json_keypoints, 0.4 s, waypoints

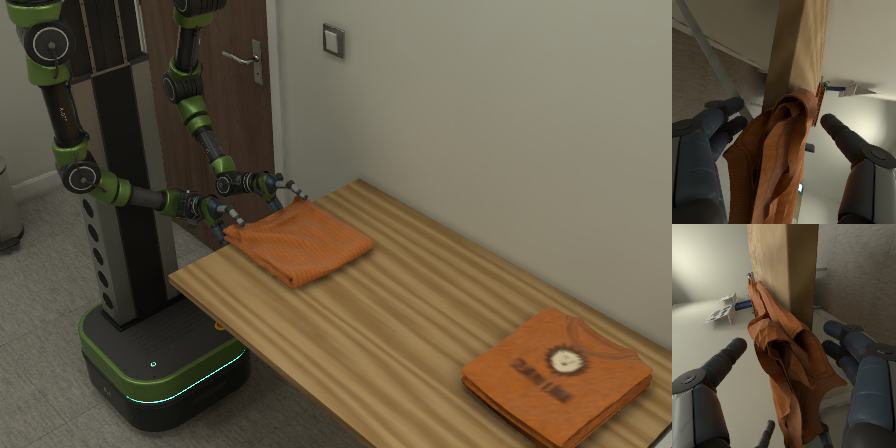R 389 70 789, 97 7 -25, -25 -2 -97, 82, tips 0 -50 145, 12 50 147, -12 48 146. L 392 282 783, 90 28 -34, 32 11 94, 81, tips 0 49 146, 12 -50 147, -12 -48 147. Base. Camera 1899 -969 2109, -60 56 -58, 68 73 0
{"right": {"points": [272.7, 62.2, 818.8, 401.3, 71.0, 838.3, 376.1, 69.0, 739.7], "thumb": [0.0, -49.8, 145.3], "index": [11.5, 49.8, 146.8], "middle": [-11.5, 48.5, 146.5]}, "left": {"points": [284.6, 248.2, 823.9, 408.5, 287.6, 830.6, 375.9, 276.8, 735.6], "thumb": [0.0, 49.3, 145.5], "index": [11.5, -49.8, 146.8], "middle": [-11.5, -47.9, 147.0]}, "base": [0.0, 0.0, 0.000]}

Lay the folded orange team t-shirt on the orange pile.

{"right": {"points": [269.8, 62.2, 827.5, 396.5, 70.9, 839.9, 375.0, 69.2, 755.7], "thumb": [0.0, -41.8, 145.3], "index": [11.5, 42.0, 146.8], "middle": [-11.5, 40.6, 146.5]}, "left": {"points": [282.4, 249.9, 836.8, 404.5, 286.7, 831.8, 373.2, 277.1, 751.3], "thumb": [0.0, 41.3, 145.5], "index": [11.5, -43.0, 146.8], "middle": [-11.5, -40.6, 146.8]}}
